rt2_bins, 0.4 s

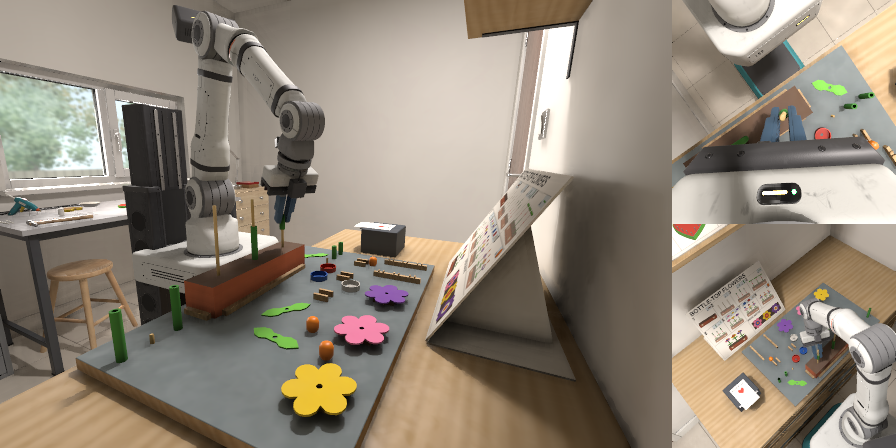R 356 -76 147, -36 22 -91, 52 86 0, 11. Camera 748 -665 281, -39 90 -21, 91 40 2

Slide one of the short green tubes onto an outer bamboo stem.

0 128 128 100 128 128 128 240
